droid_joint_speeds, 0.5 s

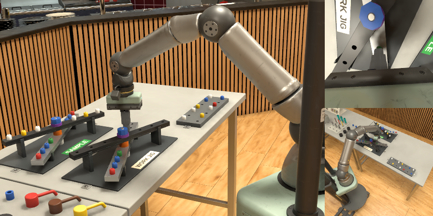R joints -35 38 -11 82 7 61 65, 565 276 873, 0 -1 -100, 67 74 0, 0. Torso joints 408. Base. Camera -646 965 1422, 78 -54 -33, -58 -81 -4

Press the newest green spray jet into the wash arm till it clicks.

[0.00, 0.03, 0.00, 0.01, 0.01, -0.04, 0.00, 1.00, 0.000, 0.000, 0.000, 0.000]
